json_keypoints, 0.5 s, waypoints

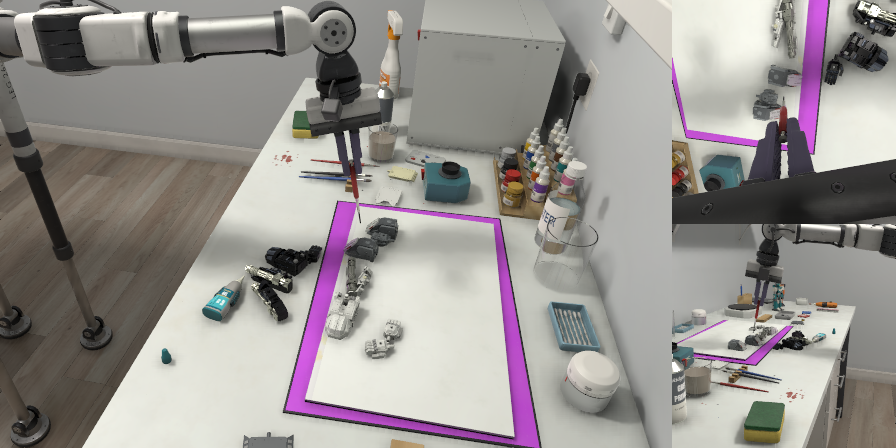R 954 -85 166, 20 -4 -98, -95 -27 -18, 8. Camera 1045 -841 611, -12 79 -60, 98 17 3
{"arm": {"points": [930.5, -80.3, 283.7, 967.5, -80.9, 168.7, 940.9, -88.5, 163.6]}}

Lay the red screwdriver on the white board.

{"arm": {"points": [964.0, -22.8, 263.8, 1017.5, -21.7, 155.9, 1007.8, -38.9, 152.7]}}
